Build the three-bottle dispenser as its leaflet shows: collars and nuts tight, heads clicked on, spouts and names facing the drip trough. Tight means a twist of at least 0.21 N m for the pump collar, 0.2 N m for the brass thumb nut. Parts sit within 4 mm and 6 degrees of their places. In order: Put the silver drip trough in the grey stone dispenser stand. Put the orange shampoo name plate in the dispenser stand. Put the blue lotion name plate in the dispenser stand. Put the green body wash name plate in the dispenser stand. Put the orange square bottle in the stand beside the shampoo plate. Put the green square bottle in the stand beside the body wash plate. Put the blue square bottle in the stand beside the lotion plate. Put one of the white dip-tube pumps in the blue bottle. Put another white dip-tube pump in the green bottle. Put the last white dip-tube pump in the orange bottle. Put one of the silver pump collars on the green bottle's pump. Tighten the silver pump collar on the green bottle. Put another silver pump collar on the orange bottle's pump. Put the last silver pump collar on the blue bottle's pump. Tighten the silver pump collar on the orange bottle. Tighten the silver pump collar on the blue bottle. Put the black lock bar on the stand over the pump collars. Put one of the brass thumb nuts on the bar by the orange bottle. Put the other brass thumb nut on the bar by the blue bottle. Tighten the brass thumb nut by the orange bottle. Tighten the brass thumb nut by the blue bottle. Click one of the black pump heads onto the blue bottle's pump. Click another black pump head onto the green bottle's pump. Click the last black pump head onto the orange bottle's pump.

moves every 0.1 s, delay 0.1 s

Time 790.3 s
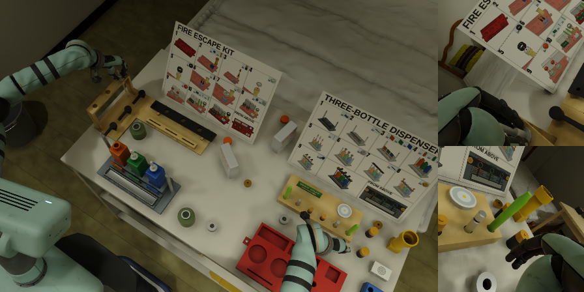C563 R586782305500600500600500495053t512507604i520573606m505572605e525728241 L413761454500600500426500433009t513472605i520451606m506451606e340715391

L499499499i500507499m500501499
Lt500492498i499503499m499504498
Lt501485496i498502499m499504498
Lt502483495i498502498m499505497
Lt502488496
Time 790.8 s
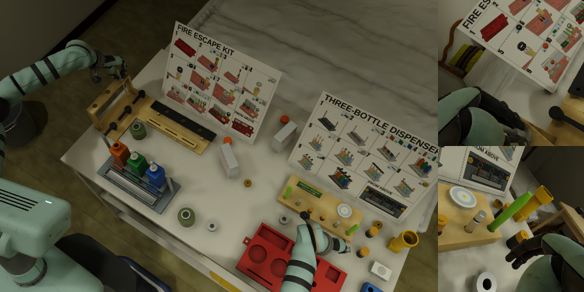C563 R586783305500600500600500495053t512507604i520573606m505572605e525728241 L413761454500600500426500433005t512471605i520453606m505453606e340715391

Lt501489497i499505498m500505498
Lt501490497
L499497499
L499487499
L499475499
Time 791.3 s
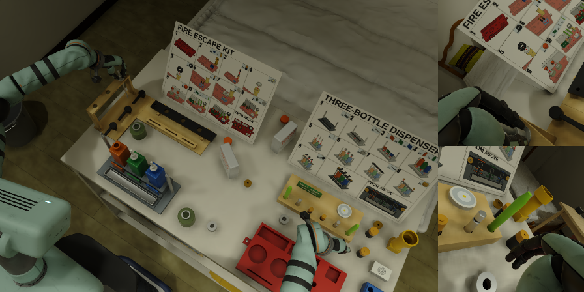C563 R586783305500600500600500495053t512507604i520573606m505572605e525728241 L413759454500600500426500433005t513470605i520453606m506453606e340714390

L499460499
L499449499
R499499499 L499444499
L499445498
L499457495500504501500
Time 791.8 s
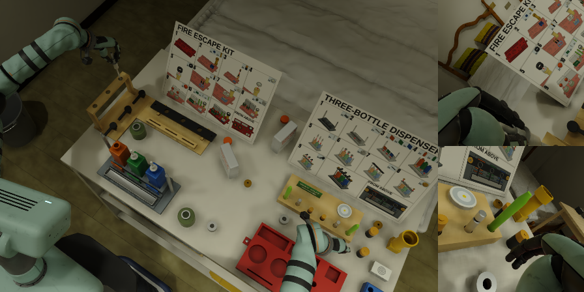C563 R586783305500600500600500495053t512507604i520573606m505572605e525728241 L413736454500600500426500433005t513470605i520453606m506453606e342706390

L500471489500508501500t501489496i499506498m499506497
L501480472501516500500t501488496
L502486455501523500500e479496495
R498497499 L502490445500523499500t501487496i498507498m500507497e476495494
L503492439499522499500i498507497
